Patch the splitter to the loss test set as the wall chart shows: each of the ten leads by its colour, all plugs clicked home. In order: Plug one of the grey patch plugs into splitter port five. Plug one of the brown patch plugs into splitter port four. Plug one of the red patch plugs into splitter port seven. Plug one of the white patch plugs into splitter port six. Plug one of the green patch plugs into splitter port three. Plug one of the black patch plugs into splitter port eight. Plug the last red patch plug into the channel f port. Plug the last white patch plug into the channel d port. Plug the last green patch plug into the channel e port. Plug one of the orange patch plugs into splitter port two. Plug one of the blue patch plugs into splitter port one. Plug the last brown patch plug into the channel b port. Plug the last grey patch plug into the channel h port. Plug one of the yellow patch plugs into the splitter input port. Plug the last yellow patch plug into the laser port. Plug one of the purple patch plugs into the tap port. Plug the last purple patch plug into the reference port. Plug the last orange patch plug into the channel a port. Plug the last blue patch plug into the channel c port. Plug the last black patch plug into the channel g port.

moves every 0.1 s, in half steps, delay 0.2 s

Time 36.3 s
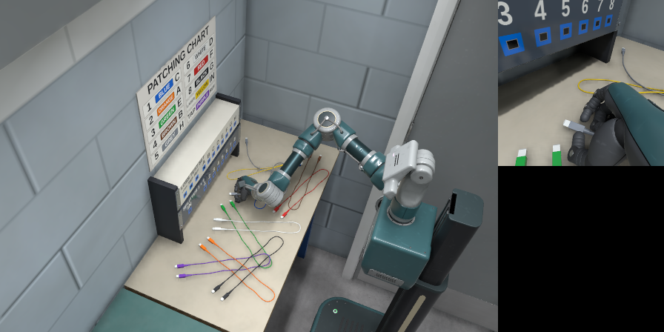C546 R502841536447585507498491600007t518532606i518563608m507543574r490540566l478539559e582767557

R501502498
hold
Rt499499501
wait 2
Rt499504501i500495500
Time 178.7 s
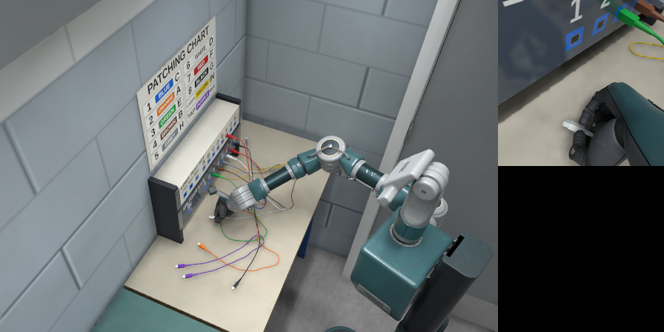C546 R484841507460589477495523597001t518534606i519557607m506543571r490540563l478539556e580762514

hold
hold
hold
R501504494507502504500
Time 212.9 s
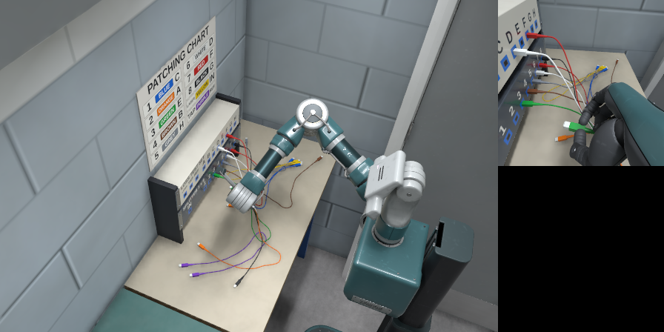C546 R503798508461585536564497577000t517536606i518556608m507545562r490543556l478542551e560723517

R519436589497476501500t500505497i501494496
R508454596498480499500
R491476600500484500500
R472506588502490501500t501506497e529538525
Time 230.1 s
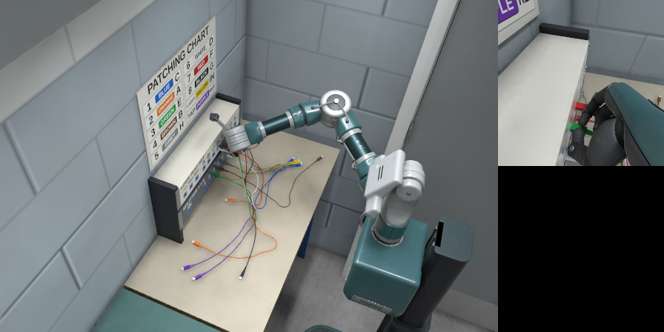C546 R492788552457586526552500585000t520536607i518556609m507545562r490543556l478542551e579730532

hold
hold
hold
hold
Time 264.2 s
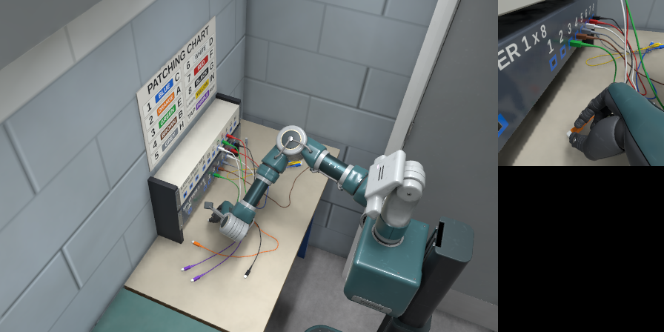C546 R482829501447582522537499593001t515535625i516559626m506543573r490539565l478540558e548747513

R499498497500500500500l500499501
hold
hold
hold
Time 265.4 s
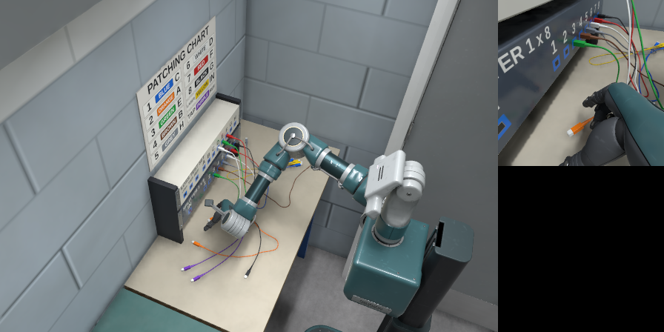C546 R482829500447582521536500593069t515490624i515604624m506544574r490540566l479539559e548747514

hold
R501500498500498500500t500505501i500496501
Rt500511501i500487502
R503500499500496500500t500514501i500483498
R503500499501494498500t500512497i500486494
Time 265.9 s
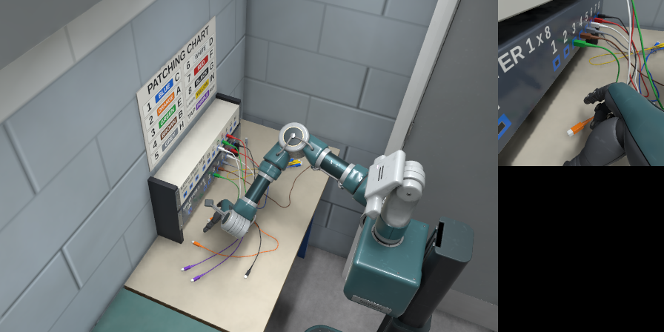C546 R482829500446582520536500593070t515489623i515605624m506544574r490540566l479539559e548747514

R504500500501492498500t500511492i500489487
R504502500501490498500t501513483i501489485
R506502501503490499500i501489489
R506502501503488499500t500510490i501490495
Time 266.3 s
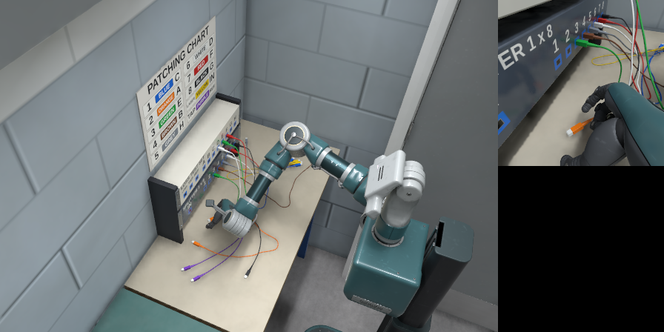C546 R483829501446582518532499595043t516506621i515584618m506544574r490540566l479539559e549746515

R504502500501486498500t500510496i501490499
R504502500501486498500t501510499i502488500
R506502501503484499500t501510499i501495500
R508504502503484499500t501507500i501495500
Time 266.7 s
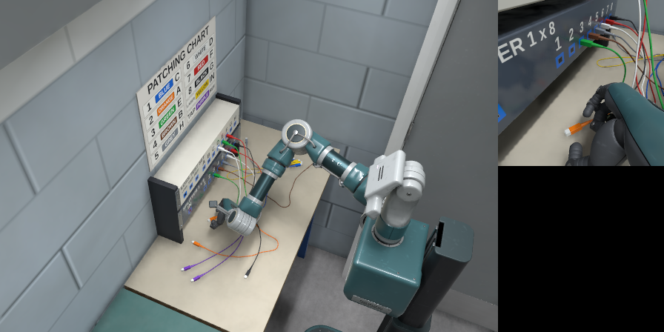C546 R484830501446583514523498597023t516520607i517570607m506544574r490540566l479539559e551746517

R505504503503484499500i500498500
R505504503504484498500t500496500
R506504501504484498500t499497499i500497499m500500498r500501498l500500498
R506502501501484498500t500502500i500499500m500499500r500501500l500500501e519506519
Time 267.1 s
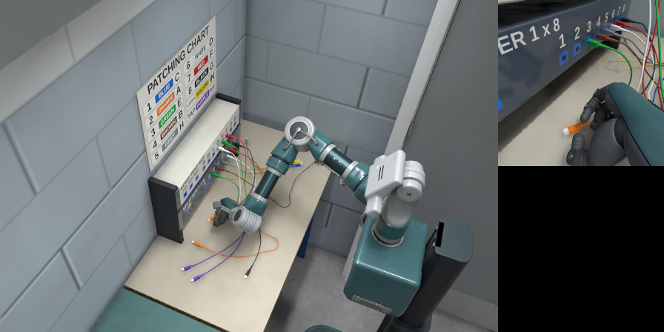C546 R485831502445583509512496599009t518530606i518563608m506544574r490540566l479539559e554745519

R506502501501482498500t500504500m500500501l500500501e525512524
R507504504503484499500t501504500
R506504501503484499500t500500499i500499499m500501500l500500499
R506502501503486499500t500500499i500498499m500500497r500500498l500500498
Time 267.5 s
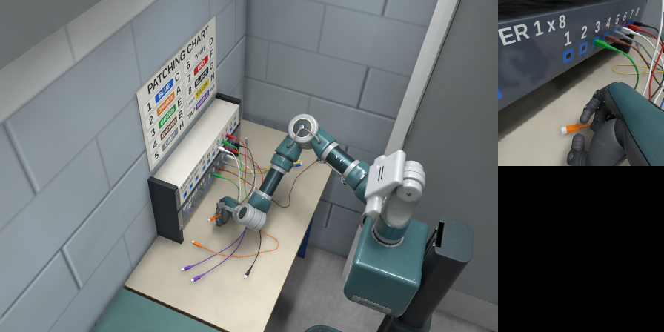C546 R486832503446584503498495600007t517530606i518561608m506543574r490541566l479539560e558746524

R506502501503486499500t500501500i500501500m499500500r500499500l500499500
R506502501503488499500m500500501l500500501
R504502500503488499500t500501501e518510516
R504502500503490499500
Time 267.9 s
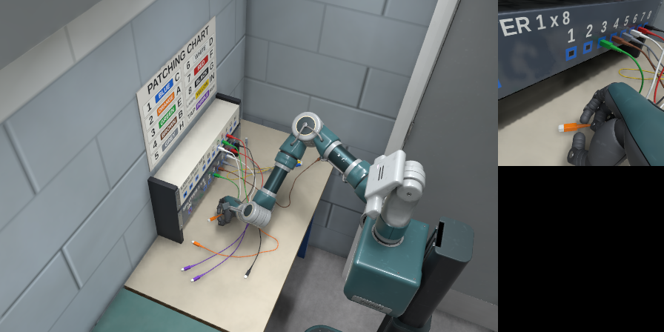C546 R487833503446584499487493599006t518531606i518561607m506544573r491540565l479539559e561745526

R504502500500492500500e520516517
R501500498500492500500e518514516
R503500499e511510509
R501498498502498501500e503506502
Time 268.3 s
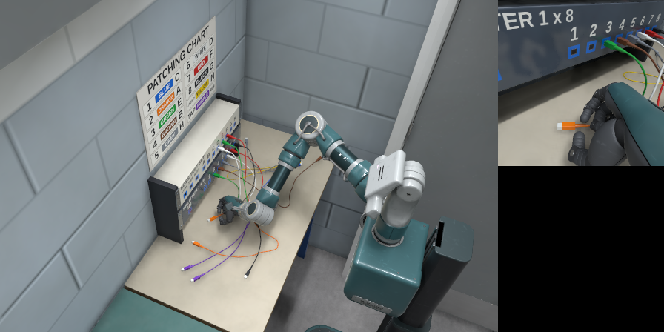C546 R488833504447585496480492598006t518532606i518562607m506544574r491540566l479539560e565748529

hold
hold
hold
hold
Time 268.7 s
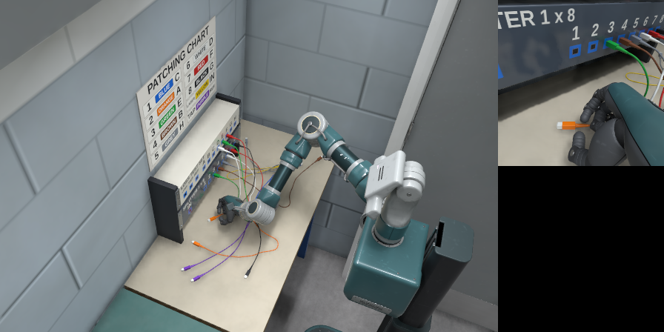C546 R488833504447584496478491597006t518532606i518562607m506544574r491540566l479539560e565748529

R493506503500490500500
R486512508501480498500e518512513
R480516514501474498500e528528519
R478520513501472498500e531536521
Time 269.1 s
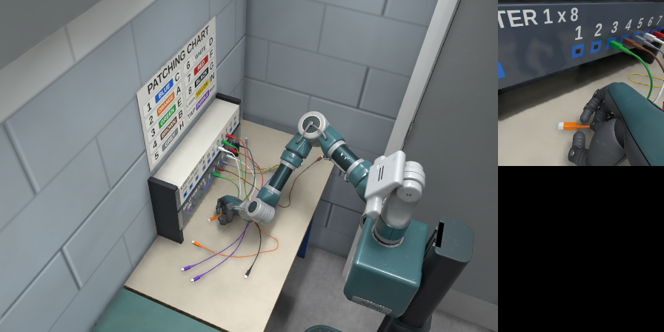C546 R486835505448585492472492596006t518532606i518562607m506544574r491540566l479539560e567749530

R485526510501478498500e523538516
R491528504500488500500
R496520500
R499506497502498501500
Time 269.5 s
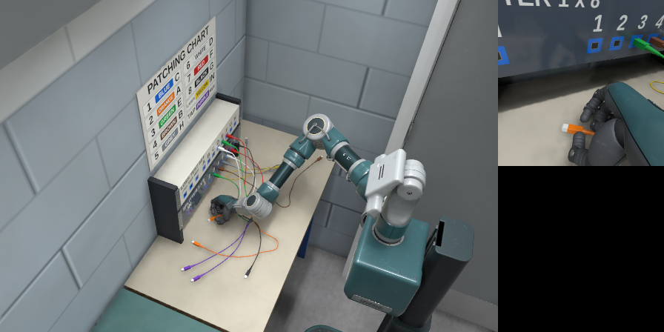C546 R483840507451585484457492590006t518532606i518562607m506544574r491540566l479539560e571756533

hold
R501500498500500500500
hold
hold
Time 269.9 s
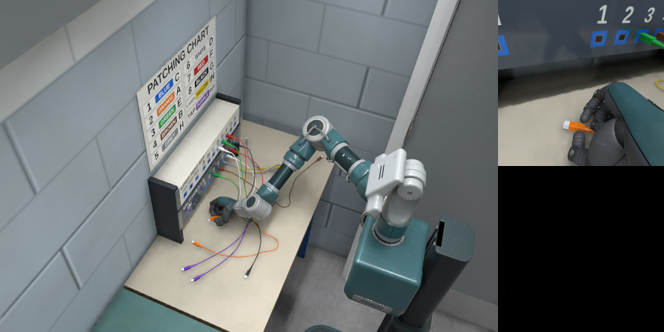C546 R482841507450585484457492590006t518533606i518562607m506544574r491540566l479539560e571757533

R501500498t499499501
hold
hold
R501502498
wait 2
Rt499504500i500496500
hold
R501500498t499504500i500495500
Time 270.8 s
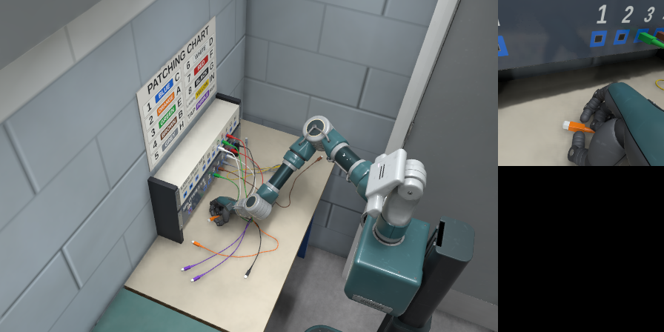C546 R482841507450585484457492590005t518533606i518561608m506544574r491540566l479539560e571757533

Rt499500500i500498500
Rt500500499i501498499m500500499l500500499
Rt500503497i501496497m500500497r500500498l500500497
Rt500504497i501495497r500500497l501500497
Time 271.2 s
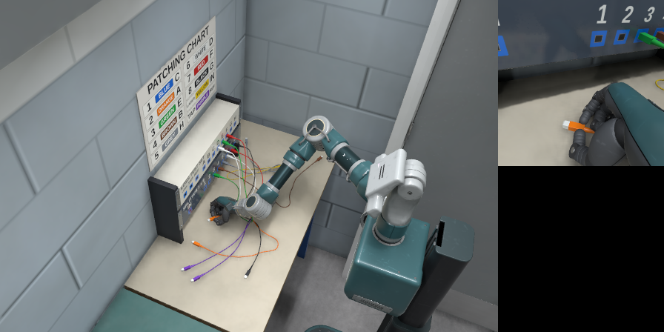C546 R482841507450585484457492590001t518535606i518558608m506544574r491540566l479539560e571757533

Rt500502499i500498499m500500497
R501500498t500502500i500498500m500500497r500500497l501501498
Rm500500497r500500497l500500498
Rm500500497l500500498
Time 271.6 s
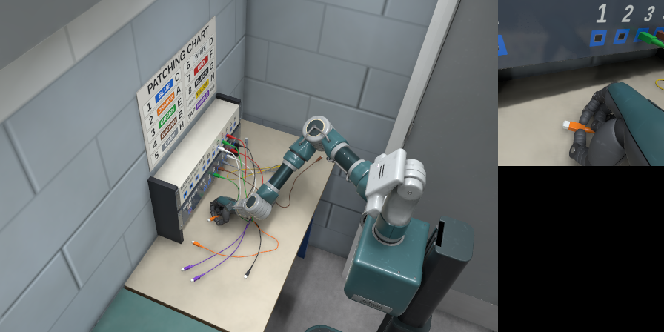C546 R483841507450585484457492590000t518535605i519557607m506544570r491540563l479539556e571757533

R499502497t500503499i500497499m500500497r499501497l500500498
Rt500504498i501496498m500500497l500501498
Rt500505498i501495498m500500497r500501498l500501498
Rt500506498m500500497r500501498l500501498
Ri501494497m500501498
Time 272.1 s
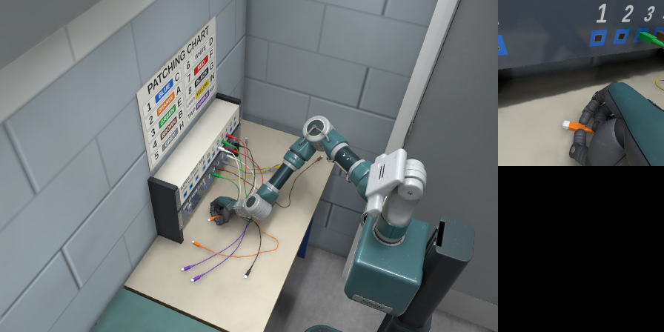C546 R482841507450585484457492590000t518536605i519557607m507544566r490540559l479540553e571757533

Rt501507497r500501498l500501499
R501498498t501510495i502490495r500501499
R501496498t501512494i502488494
R503482495500502500500i502489494r499501499
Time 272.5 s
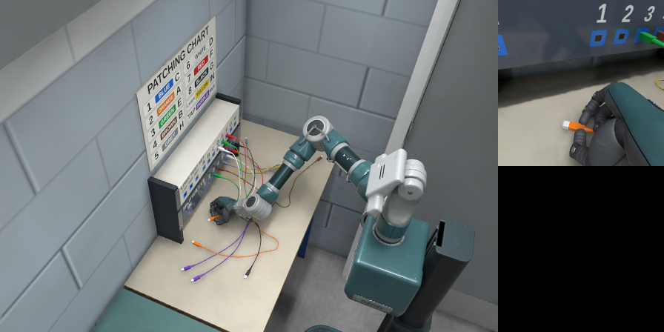C546 R483841507450585484457492590000t518536605i519557607m507545563r490541557l478541552e571757533

R510462492500506500500t500508497i500493497m500500499l500500499
R514450488502518501500t501506497i500495497r500501499
R514448485502532501500
R512452484499542502500i501494496r500501500
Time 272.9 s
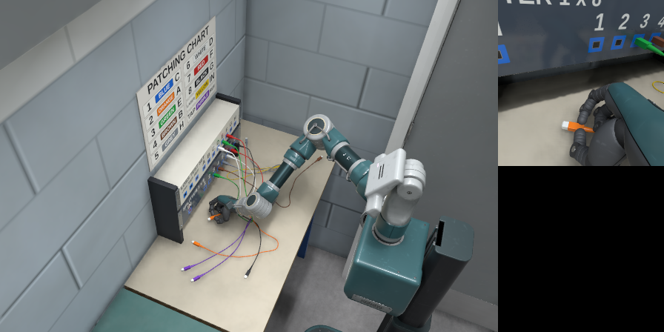C546 R483838506450585485459492591000t518536606i521556608m507545563r490542556l478542551e572755534

R510452487499546502500t501508496i500492496
R511452493500548500500t502510495i501491495e462484474
R511452502500548500500t502511494i502490494e463482473
R509452517500550500500t502513493i502489493
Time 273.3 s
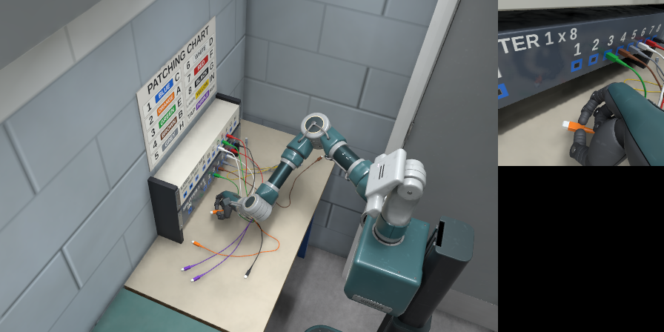C546 R486827505447585499485492598000t518536606i519557608m507545562r490543556l478542550e568752531

R506450532500550500500t502514492i501488492
R505454550500546500500
R502466562500540500500
R500482561499528502500t502512493i501489493
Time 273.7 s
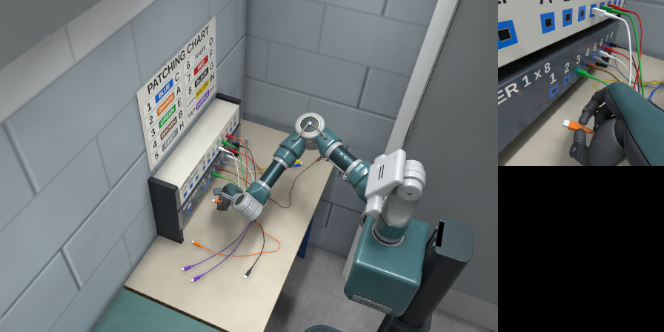C546 R488816511451585520524492597000t518536606i519557608m507545562r490543556l478542550e562748527

R501500549500514500500t501507496i500493496
R499508532t501506497i500494497
Ri501495497
R500500500
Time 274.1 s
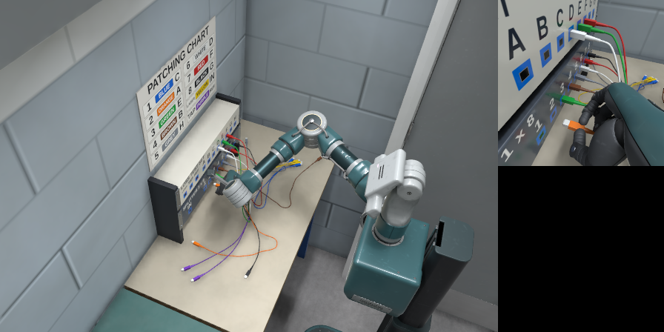C546 R488814523455585527541492591000t518536606i519557608m507545562r490543556l478542550e564748528

hold
hold
hold
R491502504e499510497
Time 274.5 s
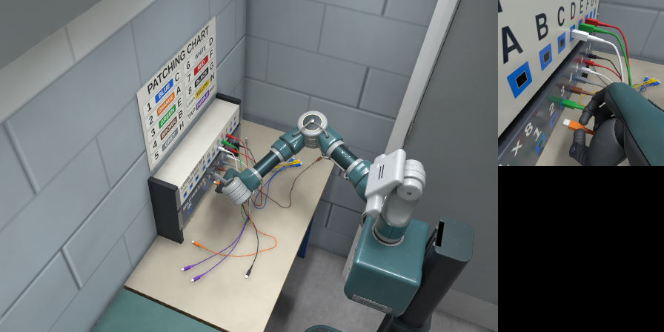C546 R488814524455585528540492591000t518536606i519557608m507545562r490543556l478542550e564748528

R481504507499498497500e497514498
R485500505e498508499
R494496499498498499500e498500499
hold
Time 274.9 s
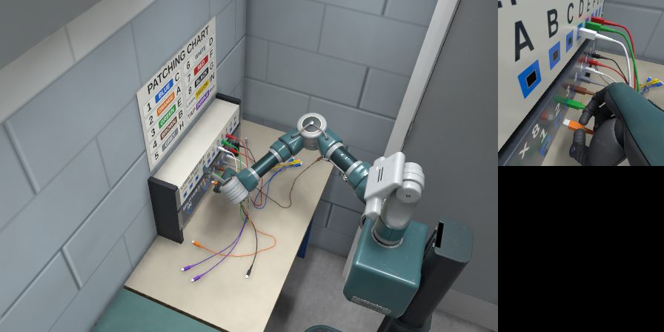C546 R485815526456586527540492591000t518536606i519557608m507545562r490543556l478542550e564750528

hold
hold
R500498500
R499498502
R497498501
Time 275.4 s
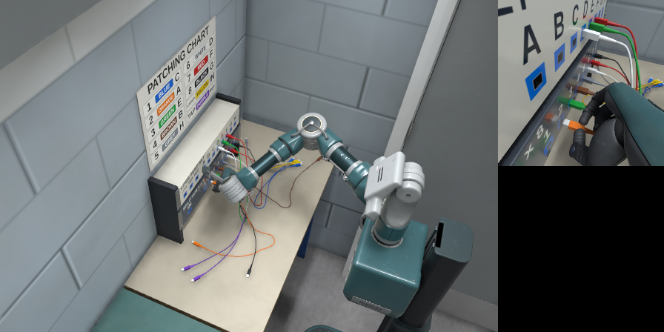C546 R485815525456586526539492592000t518536606i519557608m507545562r490543556l478542550e563750528

R496498500
R496498500
R496498500
hold
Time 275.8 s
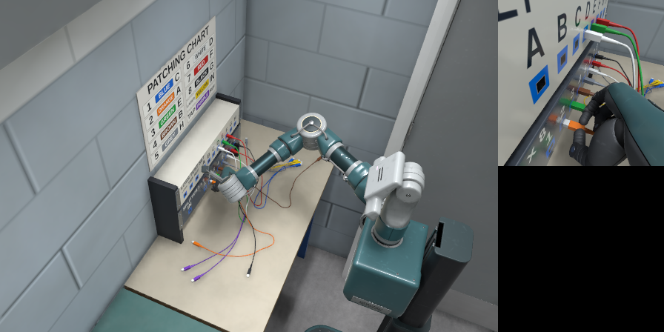C546 R484815526456586526539492592000t518536606i519557608m507545562r490543556l478542550e563750528

Rt501507496i501494497
Rt501509495i501493496
Rt502510494i502491496
Rt502513492i502488494m500500501
R497498498500502500500t503519487i504483489l501500501
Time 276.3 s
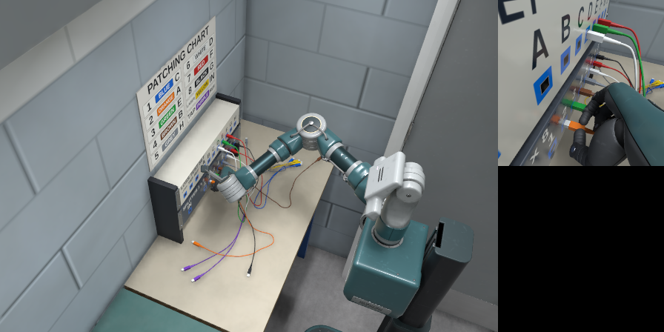C546 R484815526456586526539492592000t518536606i518557608m507545562r490543556l478542550e563750528

Rt503521485i504481487
R494498499502504501500t503522485
R493498500502504501500
R493498500500504500500m500500499
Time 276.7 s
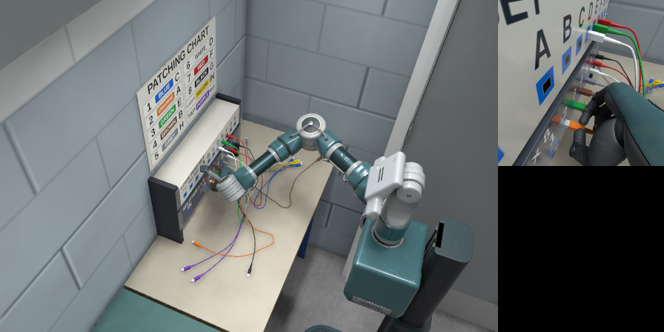C546 R484814526456586526540492591000t518536606i518557608m507545563r490543556l478542551e562750527

R491498499
R490500501500502500500
R490498501
R490498501
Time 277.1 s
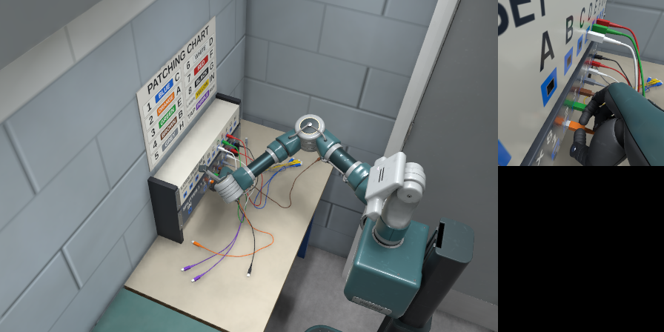C546 R483814526457586528542492590000t518536606i518557608m507545562r490543556l478542551e561750526

R490498501
R490500501
R490500501
hold
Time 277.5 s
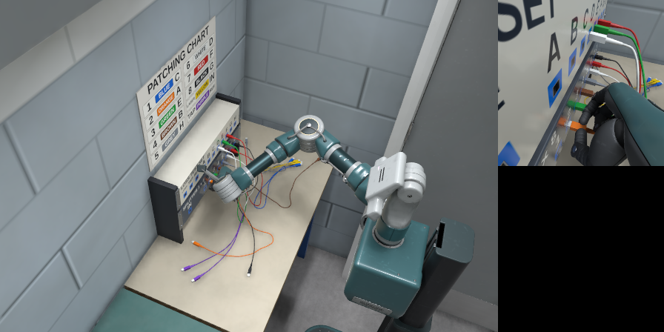C546 R482814527457586528543492590000t517537606i518557608m507545562r490543556l478542551e560750526

Ri505479486
hold
hold
R494500499
hold
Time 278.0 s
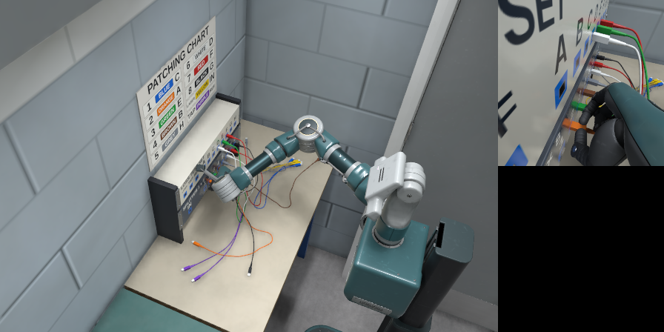C546 R481814527457586528543492590000t517537606i518557609m507545562r490543556l478542551e560750525

R493500500
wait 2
R497500498
R498498499
hold
R501498498
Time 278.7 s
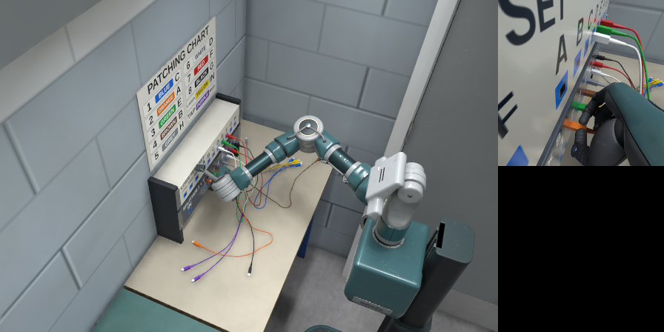C546 R481814527457586528543492590000t517537606i518557609m507545562r490543556l478542551e560750525

R504498498
hold
R504498498t505520487i505481486l500500499
Rt504515491i503485490m500501499r500500499
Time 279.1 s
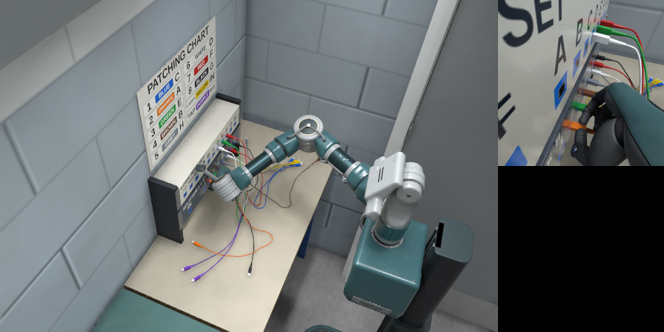C546 R481814527457586528543492590000t517537606i518557609m507545562r490543556l478542551e560750526

Rt504511494i503489493r500501498l500501499
Rt503510495i502490494r500500499
Rt502511494i500489493m500500501
Rt502513492i499486490
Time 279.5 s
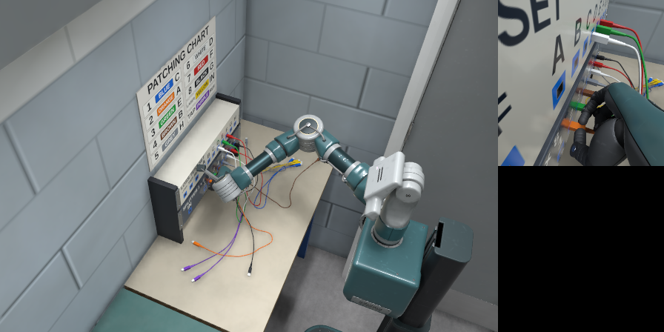C546 R482814527457586528543492590000t518537606i521557609m507546562r490543555l478542550e561750526

Rt503514492i502487492l500499501
Rt503511494i502490494
R501498498503500499500t502508496i501492496
R502498497508502498500t501503499i501498499l500501500
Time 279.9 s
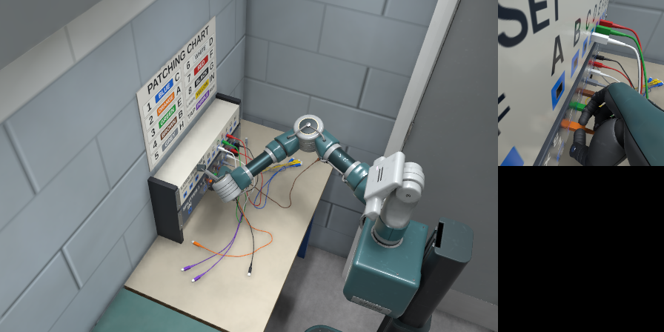C546 R482814527457586528543492590000t518536606i518557608m507546562r490543555l478542550e561750526

R500498496512502496500t500499500i500501500l500501499
R500498496513500494500t500498500
R500500496511500493500t500498500i500502500
R502498497508500495500t500497500i500502500
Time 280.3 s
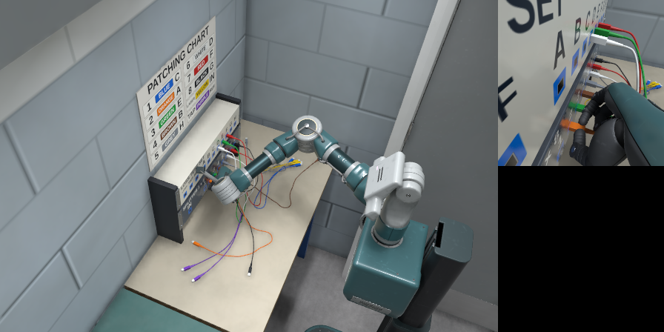C546 R482814527459585533543486589002t518535607i518558609m507546562r490543555l477543550e558750524

R503494495505500499500t500497500i500504499r500500501l501500501
R513480489t500498500m500499502r500499502
R528468482m500498506r500499504l501498504
R548462471497500501500m500498507r500497505l501497506e524468514
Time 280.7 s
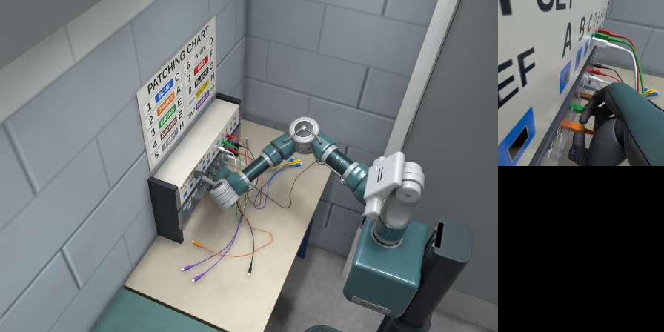C546 R482813527461584538542480588006t518532606i518561608m507546563r490543555l478543550e557749523

R568466461495498501500m500499507r500498506l501497505e534456518
R584480457491498504500m500500506r500500504l500499504e542460523
R595494459489500503500r500500504l500500504e543462521
R602504475489506503500r500500502l500500502e548476525
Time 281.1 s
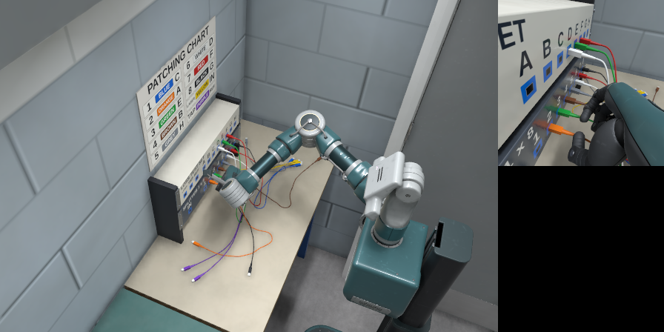C546 R493806520460585535542483589006t518532607i518562608m507543571r490540562l479539556e564741527

R604510490490514501500r500500502l501500502
R605514508493518500500r500500502
R601516522496522500500
R597520533496524500500
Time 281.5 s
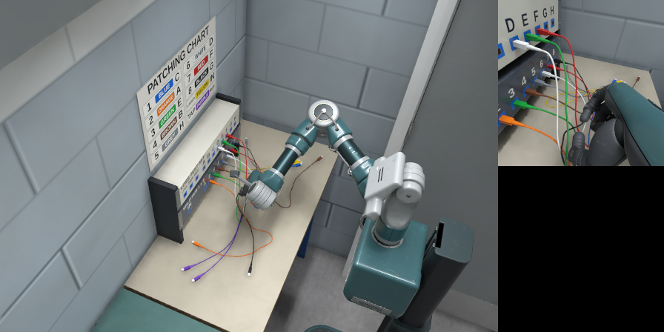C546 R512807516459586531546490588007t518532607i518562608m507544574r490541565l478539559e572738531

R591526543496526500500m500500501
R585532553496526500500
R578536561498526499500
R566540568498524499500
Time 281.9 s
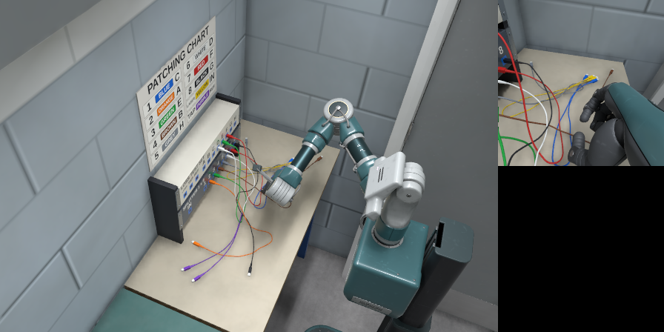C546 R535812525465587535562493578007t518532607i518562608m507543574r490541566l479539560e591744540

R559542573498524499500
R555542575498524499500
R553542574500522500500
R547540568500520500500
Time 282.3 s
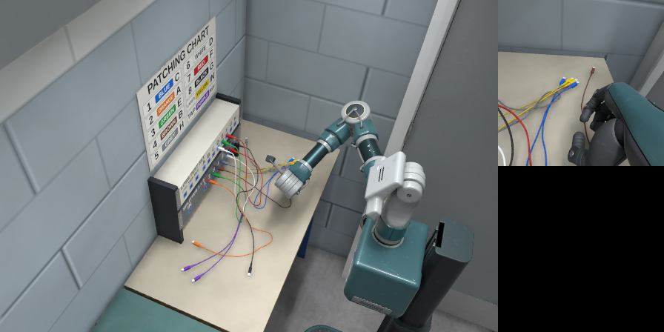C546 R548820538471588539573494568007t518532607i518562608m507543574r490541566l479539560e604749543

R544534559500518500500
R534526544500514500500
R522516530500510500500
R511506513
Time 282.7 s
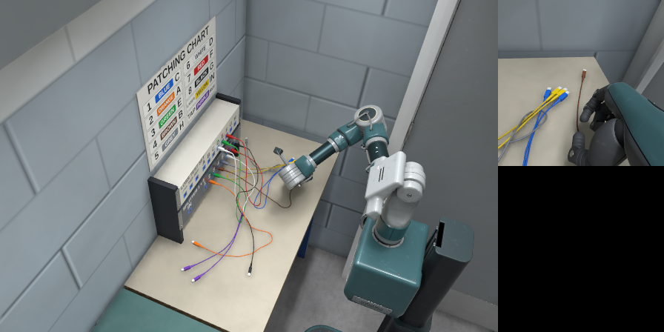C546 R558829553478588542583494556007t518532607i518562608m507543575r490541566l479539560e616754544

hold
hold
hold
Rt500499502i499501503
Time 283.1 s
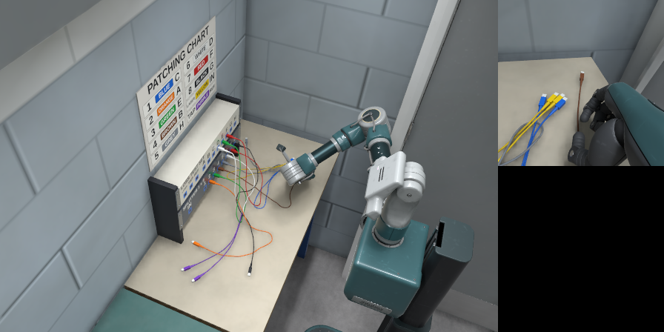C546 R561831558479588543585494552007t518532607i518562608m507543575r490541566l479539560e618755544

Rt500492510i497511512
Rt501477517i497527517
Rt499464515i498537512
Rt500469507i500530503
Rt497480500
